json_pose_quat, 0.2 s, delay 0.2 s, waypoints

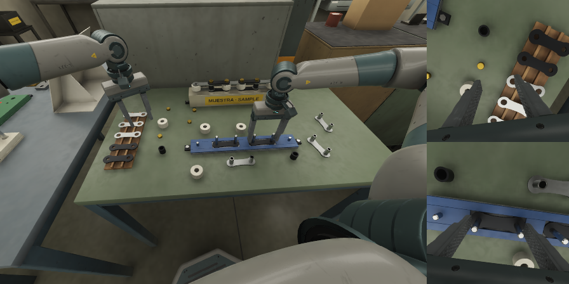R 478 -380 40, 0 1 -100, 29 96 0, 101. L 683 59 109, 0 0 -100, -26 97 0, 63. Camera 129 -30 534, 61 -23 -75, -36 -93 0
{"right": {"position": [0.478, -0.380, 0.040], "rotation": [0.002, -0.147, -0.989, -0.002], "gripper": 0.101}, "left": {"position": [0.683, 0.059, 0.109], "rotation": [0.001, 0.129, -0.992, -0.002], "gripper": 0.063}}

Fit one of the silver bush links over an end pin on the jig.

{"right": {"position": [0.460, -0.427, 0.090], "rotation": [0.001, -0.267, -0.964, 0.002], "gripper": 0.108}, "left": {"position": [0.682, 0.059, 0.108]}}
